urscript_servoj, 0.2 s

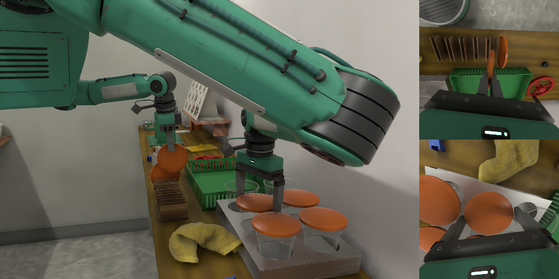R joints 58 28 -86 96 60 -81 61, 528 -84 114, 1 1 -100, -14 99 1, 110. L joints 22 51 -41 121 44 -95 24, 465 291 172, 14 5 -99, 41 90 11, 6. Torso joints 817. Base. Camera 45 -685 452, 49 84 -23, 87 -50 0
servoj([1.0062, 0.4924, -1.4997, 1.6810, 1.0440, -1.4197, 1.0643]) # right
rq_move(0) # right
servoj([0.3784, 0.8830, -0.7114, 2.1187, 0.7705, -1.6611, 0.4175]) # left
rq_move(241) # left
set_torso([0.817])
set_base([0.000, 0.000, 0.0000])

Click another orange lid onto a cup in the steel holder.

servoj([0.3904, 0.8810, -0.7628, 2.1553, 0.6446, -1.6133, 0.3582]) # left
rq_move(240) # left
set_base([0.000, 0.000, -0.0002])
